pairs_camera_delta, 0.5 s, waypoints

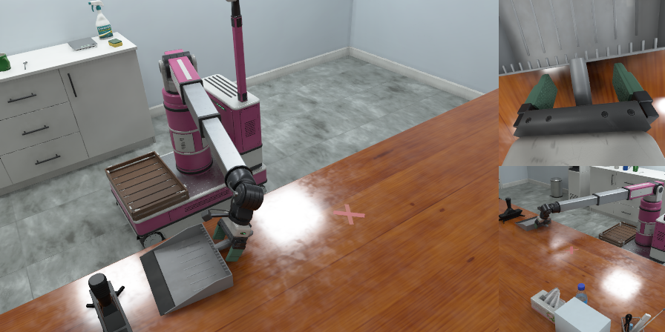R -73 247 1261, -39 86 34, -44 -49 75, 94. Camera 1703, -6 -82 -57

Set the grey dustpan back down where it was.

position x=+14 y=-36 z=-15 rotation rx=-0.1 ry=-0.2 rz=+0.2
